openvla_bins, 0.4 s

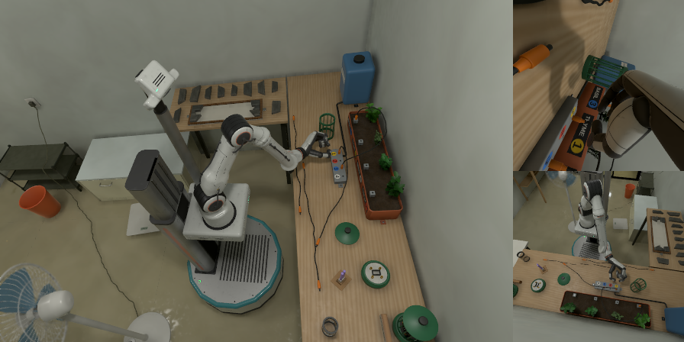R 397 -123 1630, 97 11 19, -1 -84 55, 9, tips 24 45 154, 25 89 157, 9 62 105, -14 58 93, -30 56 84. Base. Camera 1402, -14 -56 -81

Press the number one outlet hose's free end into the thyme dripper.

100 163 63 147 109 106 17 128 128 128 128 128 128 128 128 128 128 128 128 128 127 128 128 128 128
